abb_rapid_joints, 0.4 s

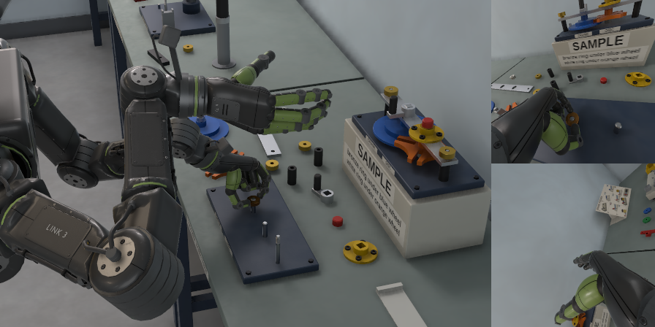R joints 102 61 -69 137 -147 93 -5, 489 -225 482, 90 44 4, 43 -88 -21, 96, tips 15 -12 123, 21 106 124, 4 106 125, -13 107 122, -28 104 102. L joints 24 14 -36 112 -3 -89 75, 512 81 39, 23 -33 -92, -86 -51 -4, 13, tips 17 -27 107, 18 -65 108, 6 -44 66, -10 -42 59, -21 -41 53. Torso joints 410. Base. Camera 143 -1241 1027, 22 81 -54, 96 -26 -1
T_ROB_R: MoveAbsJ [102.3,60.7,-69.1,136.7,-146.9,93.0,-5.1], vmax, fine, tool0;
T_ROB_R: g_MoveTo 96.0;
T_ROB_R: Set_thumb [14.9,-12.0,123.1];
T_ROB_R: Set_index [21.1,105.6,124.2];
T_ROB_R: Set_middle [3.9,106.3,125.3];
T_ROB_R: Set_ring [-12.5,106.7,121.6];
T_ROB_R: Set_little [-28.2,104.4,102.2];
T_ROB_L: MoveAbsJ [24.1,14.0,-35.6,111.8,-3.2,-88.5,75.0], vmax, fine, tool0;
T_ROB_L: g_MoveTo 12.5;
T_ROB_L: Set_thumb [16.6,-26.8,106.8];
T_ROB_L: Set_index [17.8,-64.7,108.1];
T_ROB_L: Set_middle [6.5,-44.1,66.0];
T_ROB_L: Set_ring [-9.9,-42.3,58.8];
T_ROB_L: Set_little [-21.4,-40.8,53.4];
Set_torso [410.4];
Set_base [0.0,0.0,0.0];

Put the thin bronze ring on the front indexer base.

T_ROB_L: MoveAbsJ [23.3,14.1,-35.8,110.9,-3.7,-86.8,75.4], vmax, fine, tool0;
T_ROB_L: g_MoveTo 9.4;
T_ROB_L: Set_thumb [16.3,-28.2,105.8];
T_ROB_L: Set_index [18.4,-60.8,106.4];
T_ROB_L: Set_middle [6.5,-43.9,65.5];
T_ROB_L: Set_ring [-10.0,-42.3,58.9];
T_ROB_L: Set_little [-21.0,-40.8,53.4];
Set_base [0.0,-0.1,0.0];
